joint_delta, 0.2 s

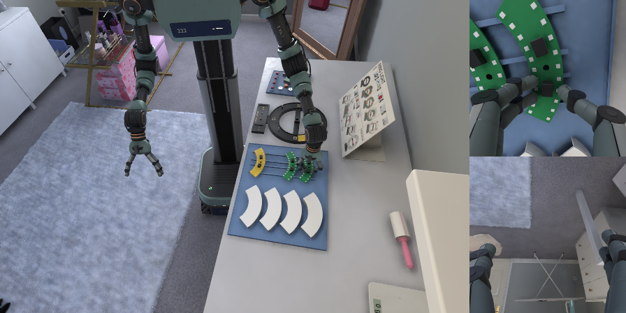R joints -13 10 101 9 -54 -88, 471 -290 137, 55 0 -83, 0 100 0, 126, tips 0 -75 146, 12 74 147, -12 74 147. L joints 3 24 66 25 -71 -123, 402 429 36, 0 0 -100, 38 92 0, 24, tips 0 21 146, 12 -20 147, -12 -20 146. Torso joints 880. Base. Camera 1205 204 1121, -63 -8 -77, -3 100 -8

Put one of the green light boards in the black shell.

L501498496498503500501t500500500i500500500m500499501 B500500500
